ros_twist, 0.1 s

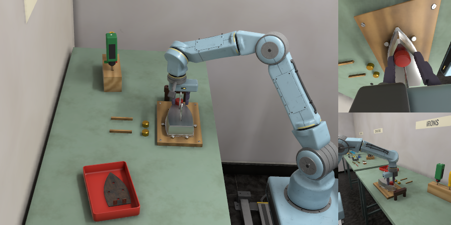R 539 -268 73, 0 -1 -100, -100 -1 0, 38. Base. Camera 666 1418 1165, -5 -83 -56, -100 2 6

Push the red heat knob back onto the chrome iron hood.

twist: {linear: {x: 0.011, y: -0.025, z: 0.152}, angular: {x: 0.00, y: -0.01, z: 0.35}}
gripper: {position: 0.038}
cmd_vel: {linear: {x: 0.000, y: 0.000}, angular: {z: 0.00}}
